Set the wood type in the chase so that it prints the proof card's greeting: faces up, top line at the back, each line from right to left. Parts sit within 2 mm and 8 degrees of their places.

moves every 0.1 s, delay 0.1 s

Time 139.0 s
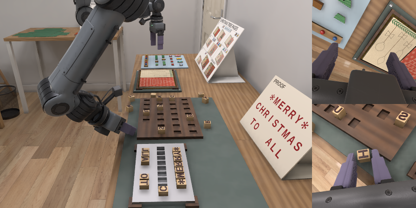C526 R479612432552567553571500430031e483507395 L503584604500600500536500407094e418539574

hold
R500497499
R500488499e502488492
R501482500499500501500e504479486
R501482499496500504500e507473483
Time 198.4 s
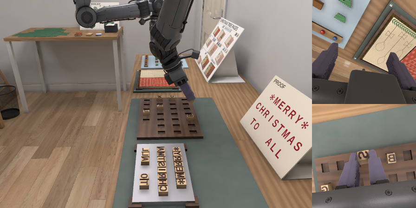C526 R535599462552585498496500400021e521484404 L503584604500600500536500407094e418539574

R526509465494529475500
R524511469492527478500
R518515478493520484500
R509520488496511491500
R503520495498504496500
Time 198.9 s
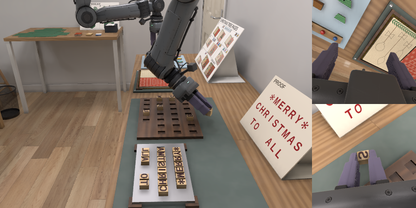C526 R547604446571559461452500412021e523500419 L503584604500600500536500407094e418539574

R500516499
R500512501
R500510500
R500506500
hold
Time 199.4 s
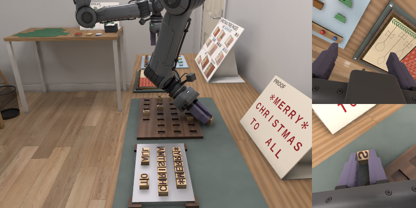C526 R547612445571557459450500413021e518507422 L503584604500600500536500407094e418539574

hold
hold
R500500500500500500510
R500500500500500500509
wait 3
R500494500
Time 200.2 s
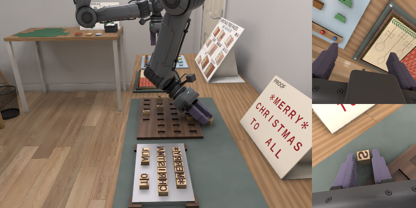C526 R547612445571557459450500413030e518508422 L503584604500600500536500407094e418539574

R500484500
R500480499501500503500
R500484499504500508500
R500491500506500511500
R500497500507500512500
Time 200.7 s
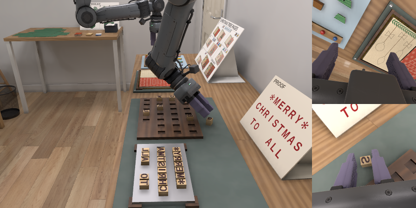C526 R547604445566565462450500413030e519501415 L503584604500600500536500407094e418539574

R501500500507500512500e469491463
R502499499507500512500
R503498500508500512500e479492478
R502500500508499513500
R503501500509499516500
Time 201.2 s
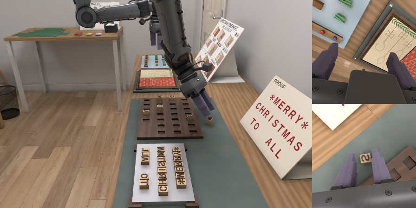C526 R547604445549582472450500413030e504497397 L503584604500600500536500407094e418539573

R501502499510500519500
R501502498510501520500
R501502499511500521500
R501504500512500521500
R501505500510500519500
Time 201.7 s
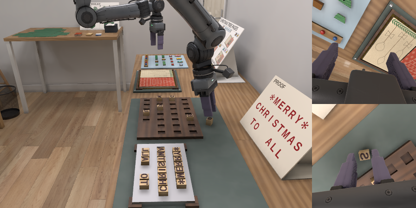C526 R548605445517598490451500413030e502496395 L503584604500600500536500407094e418539574

R501507501507500513500
R501507502504500507500
hold
hold
R500500499500500500500
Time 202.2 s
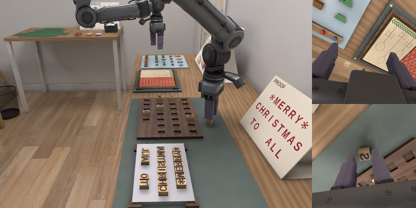C526 R548608445500600500451500413030e505498399 L503584604500600500536500407094e418539574

hold
hold
hold
R501506500
R501512499500501500500
R500511500
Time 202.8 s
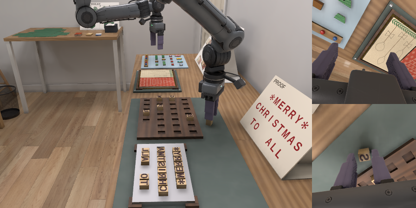C526 R548609445500600500451500413030e505498399 L503584604500600500536500407094e418539574

R500507500500500500483
hold
R500501500
hold
hold
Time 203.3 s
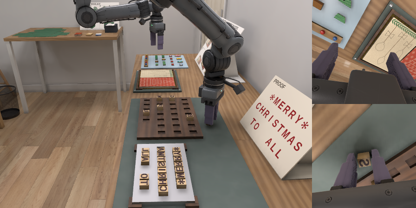C526 R548612444500600500450500413030e505500400 L503584604500600500536500407094e418539574

hold
R500498500
R500488500
R500478499
R498475496500496500500
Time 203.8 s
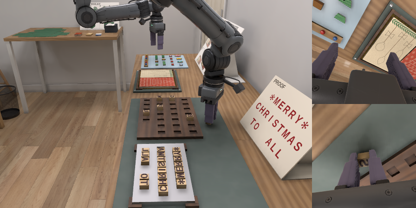C526 R548610445500600500450500413021e505499400 L503584604500600500536500407094e418539574

R493478493500489500500
R484483486500478500500
R475487478500466501500
R468491472500458501500
R465493469500453500500
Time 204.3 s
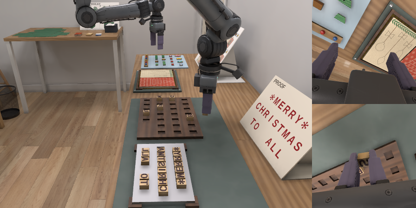C526 R541599438500600499481500402021e503487391 L503584604500600500536500407094e418539574

R463496468500451500500
R463498467501450500500
R464500468501450501500
R465502468500450500500
R465504469500451500500
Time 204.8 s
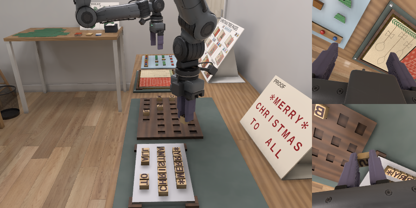C526 R521597421500600500567500426021e498468382 L503584604500600500536500407094e418539574

R466506470500454500500
R473509475500462500500
R480511482500472500500
R488511490500483500500
R494510495500492500500
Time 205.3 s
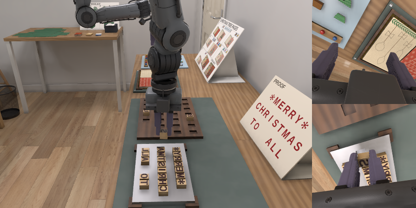C526 R505601407500600500600500493021e496461380 L503584604500600500536500407094e418539574

R498507499
hold
R501500500
hold
hold
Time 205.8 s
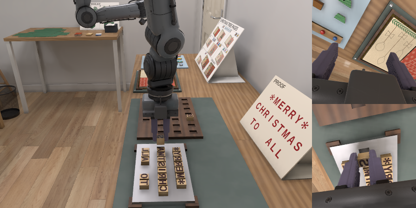C526 R504604405500600500600500500021e495463380 L503584604500600500536500407094e418539574

hold
R500507500
R500513500
R499513501
R500510500
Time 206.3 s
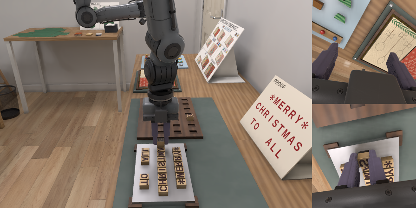C526 R504608406500600500600500500021e495466380 L503584604500600500536500407094e418539574

R500508500
R500507500
hold
R500501500
hold
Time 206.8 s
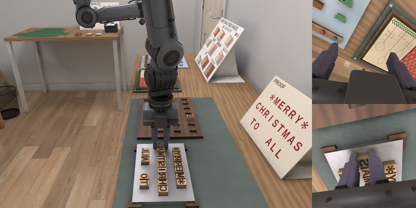C526 R504611406500600500600500500021e494470381 L503584604500600500536500407094e418539574

hold
R500500500500500500510
R500500500500500500509
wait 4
R500498500
R500490500
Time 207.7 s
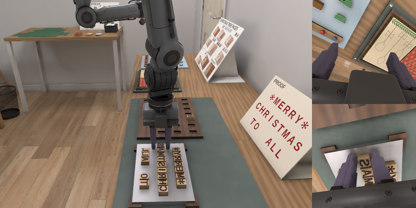C526 R504611406500600500600500500030e494470381 L503584604500600500536500407094e418539574

R500481498500503500540
R500478494500514500540
R501479491500525500540
R501480487501536500540
R500480483501544500540
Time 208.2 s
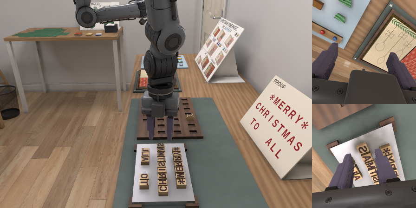C526 R504601403500600500596500473048e496461380 L503584604500600500536500407094e418539574

R499481481500548500538
R500482480500549500500
R500483480500550500500
R501484480500550500500
R500485480500549500500
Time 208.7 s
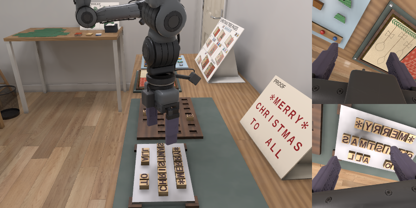C526 R504591392500600500536500407094e497447380 L503584604500600500536500407094e418539574

R500485479500549500500
R501484479500550500500
R501484478500550500500
R500485477500549500500e493486500
R500485477500549500500
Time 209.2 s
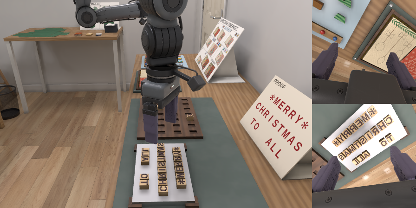C526 R504582380500600500446500416094e496438381 L503584604500600500536500407094e418539574

R500484476500549500500
R501484476500547500500
R501485477500540500500
R500487480500531500500
R500489483500520500500
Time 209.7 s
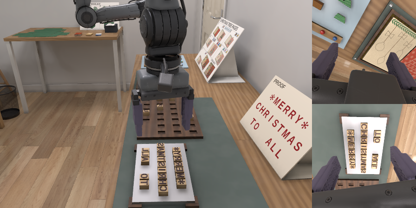C526 R504574367500600500401500485094e492431381 L503584604500600500536500407094e418539574

R500492488500511500500
R501495494
hold
hold
hold
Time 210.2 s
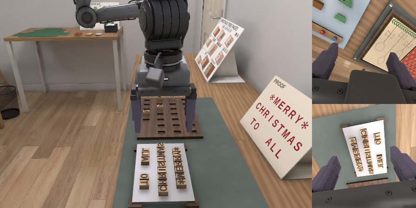C526 R504571363500600500400500500094e490428382 L503584604500600500536500407094e418539574

hold
hold
hold
hold
hold
